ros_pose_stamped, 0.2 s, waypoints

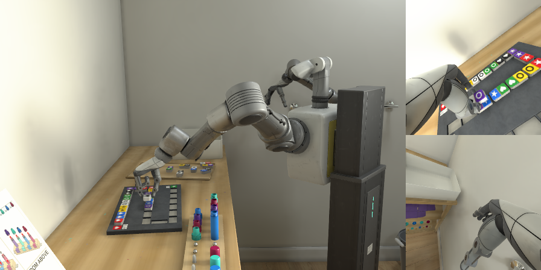R 547 -423 1061, 0 0 -100, 100 0 0, 104, tips 9 -10 133, 25 112 135, 7 113 135, -11 113 131. L 378 625 864, 0 0 -100, -71 -71 0, 10, tips 15 -32 134, 16 -68 136, 7 -48 68, -11 -47 60. Base. Camera -694 1424 1349, 69 -70 -20, -72 -70 -2
right_pose: {position: {x: 0.5469, y: -0.4230, z: 1.0611}, orientation: {x: -0.707, y: -0.707, z: 0.000, w: 0.001}}
right_gripper: {position: 0.1037}
right_thumb: {thumb_x: 0.0088, thumb_y: -0.0100, thumb_z: 0.1331}
right_index: {index_x: 0.0249, index_y: 0.1123, index_z: 0.1349}
right_middle: {middle_x: 0.0065, middle_y: 0.1127, middle_z: 0.1353}
right_ring: {ring_x: -0.0114, ring_y: 0.1131, ring_z: 0.1313}
left_pose: {position: {x: 0.3785, y: 0.6252, z: 0.8640}, orientation: {x: -0.923, y: 0.384, z: -0.001, w: 0.001}}
left_gripper: {position: 0.0102}
left_thumb: {thumb_x: 0.0155, thumb_y: -0.0318, thumb_z: 0.1338}
left_index: {index_x: 0.0163, index_y: -0.0684, index_z: 0.1355}
left_middle: {middle_x: 0.0074, middle_y: -0.0481, middle_z: 0.0681}
left_ring: {ring_x: -0.0110, ring_y: -0.0468, ring_z: 0.0602}
base: {forward: 0.0000, left: 0.0000, turn_left: 0.000}

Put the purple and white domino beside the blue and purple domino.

right_pose: {position: {x: 0.5469, y: -0.4232, z: 1.0611}, orientation: {x: -0.707, y: -0.707, z: 0.000, w: 0.001}}
left_pose: {position: {x: 0.3460, y: 0.6542, z: 0.8544}, orientation: {x: -0.931, y: 0.365, z: 0.004, w: 0.000}}
left_gripper: {position: 0.0000}
left_thumb: {thumb_x: 0.0163, thumb_y: -0.0469, thumb_z: 0.1297}
left_index: {index_x: 0.0184, index_y: -0.0540, index_z: 0.1307}
left_middle: {middle_x: 0.0074, middle_y: -0.0476, middle_z: 0.0685}
left_ring: {ring_x: -0.0110, ring_y: -0.0466, ring_z: 0.0602}
